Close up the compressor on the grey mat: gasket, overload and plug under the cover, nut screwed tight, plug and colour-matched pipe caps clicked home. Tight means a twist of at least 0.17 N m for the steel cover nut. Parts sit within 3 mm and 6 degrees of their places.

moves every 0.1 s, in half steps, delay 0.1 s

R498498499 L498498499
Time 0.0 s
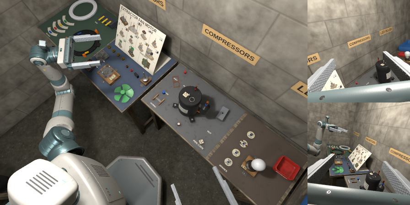C566 R514650253465507594593492535128e548725164 L425650382599507510510505401128e341727372

R498494499 L498494499
R498486499e500488500 L498484499e500486500
R500472497e499474502 L498470496e500474500
R498456496e499458502 L498454496e501458498
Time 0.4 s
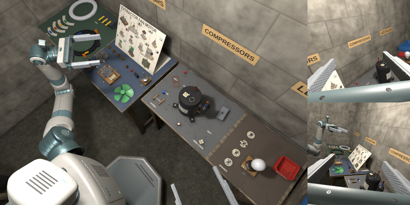C566 R514648253465507594593493535128e548723164 L425647383599507510510505401128e341725372

R498442496e502444501 L498442496e499444502
R497432497e506434500 L498432499e496434505
R498434499e504436501 L498434499e497436503
R498436499e503438500 L498436499e500438503
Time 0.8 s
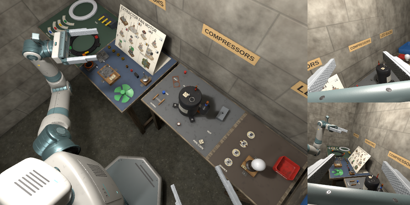C566 R514639253465507594593493535128e549716164 L425639382599507510510505401128e341718372

R500442497e500444500 L500442497e502444501
R500442497e500446500 L500442497e502446501
R498444496e499448502 L498444496e500446500
R497444497e499448502 L497444497e501448498
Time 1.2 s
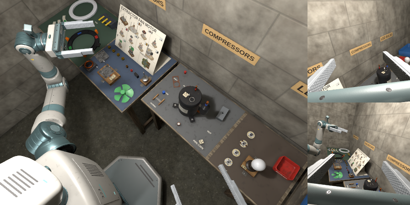C566 R514628253465507594593493535128e549703164 L425628383599507510510505401128e341706373

R497444497e499446502 L497444497e501446498
R498442499e500444503 L498442499e500444500
R498442499e502444501 L498442499e500444500
R498444499e500446503 L500444497e500446500
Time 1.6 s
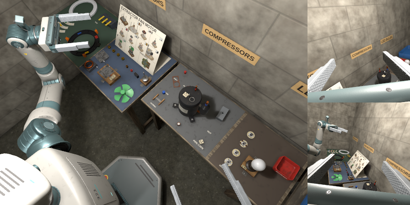C566 R514620253465507593593493535128e549696164 L425620383599507510510505401128e341699372

R500450497e496452502 L498448496e503452497
R500460497e492464503 L498458496e505462494
R498474496e493478502 L497472497e505476494
hold
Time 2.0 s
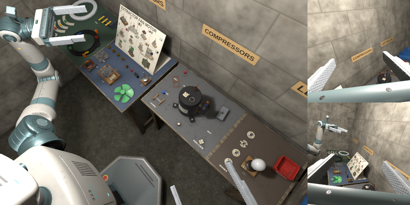C566 R514612253465507594593493535128e549688164 L425612382599507510510505401128e341690372

hold
R498496499
hold
hold
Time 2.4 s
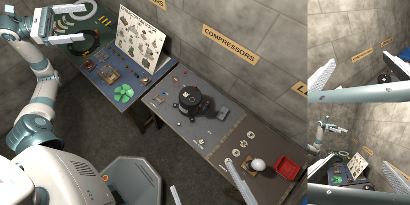C566 R514612253465507593593493535128e548687164 L425611383599507510510505401128e341689372

hold
B501500501
L500498497 B510503504
B524507510
B537510516
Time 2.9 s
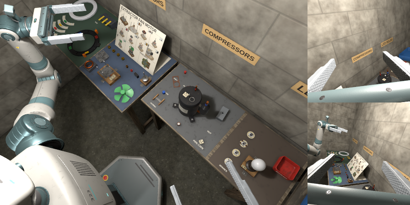C566 R515611254465507593593492536128e551687170 L425610383599507511511505401128e342689374

B543512519
B542512518
B532509514
B516504508
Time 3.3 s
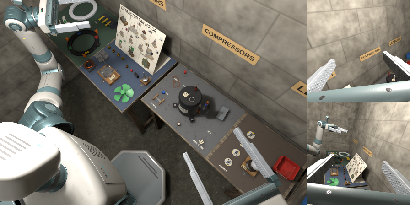C566 R524612275460507592591493540128e561687187 L428612400599507515515505401128e344689383

hold
hold
hold
hold
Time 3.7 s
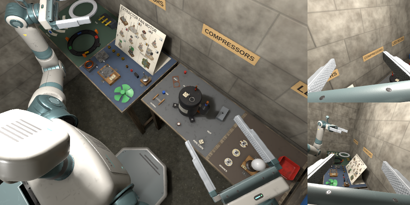C566 R524611278459507591591492541128e564686192 L426611401598507517516505401128e344689386

hold
hold
hold
hold
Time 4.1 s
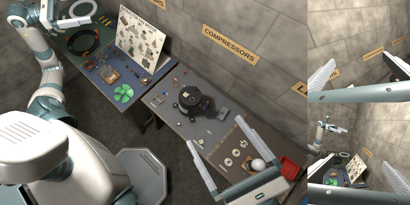C566 R525612280459507591591493542128e564687193 L428611403598507517516505401128e344689386

hold
hold
hold
hold
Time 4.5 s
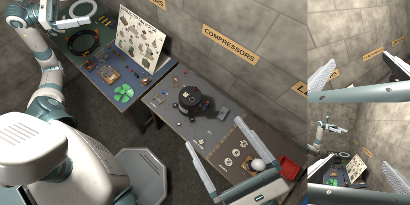C566 R524611279459507591591492541128e564687193 L427611402598507517516505401128e344689386

R503512500498500499500 L504512493500502503500
R509532502494502498500 L510528488498504506500
R522564508490504497500 L525558480498506511500
R532592515484506497500 L536582473496508517500
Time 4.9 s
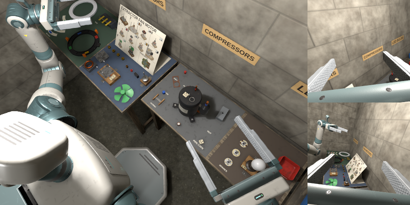C566 R525613279459508591591492541128e564688193 L428613402598508516515505401128e344690385

R540616518480508496500 L546602468497512521500
R541628520475510495500 L550614464496514523500
R540634518474512493500 L550618464496514526500
R540634518472512492500e456546475 L550618461496514526500
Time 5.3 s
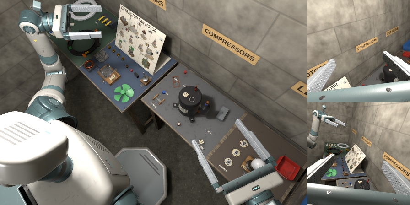C566 R531630282463518591592495538128e557697190 L435628397598519510509504401128e345696382

R538636517471514494500e457542476 L548618462496512526500
R540636518471514494500 L548618462498514524500
R538638517470516495500 L548620465498512524500
R539636515468516494500 L547618464499514526500
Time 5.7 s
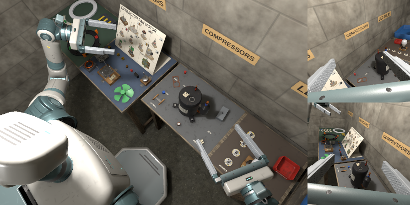C566 R538653286470533590595497532128e549705185 L444648392594533502501503400128e346702377

R539636515468518494500 L548618462499512526500
R538632514468518494500 L547616464499514526500e516524485
R534620513471518496500 L547618464499512526500e520524486
R529602512474516496500 L546614465500512524500e523522488
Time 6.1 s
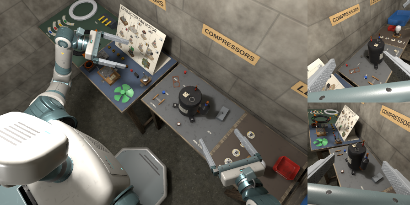C566 R544676289480549585597499524128e543709181 L452668386589546495493502400128e347707373

R522576508481512497500 L542604467502512523500e521520491
R515550505486508498500 L533588473501510520500e521516494
R506526500 L524564478501508514500
L515542486502504510500
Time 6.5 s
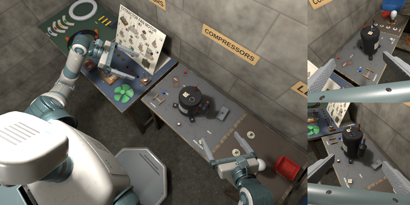C566 R549691291487560579599500516128e541711181 L459686381581557489486500401128e350711371

L508522491500502506500
R498498499
hold
hold
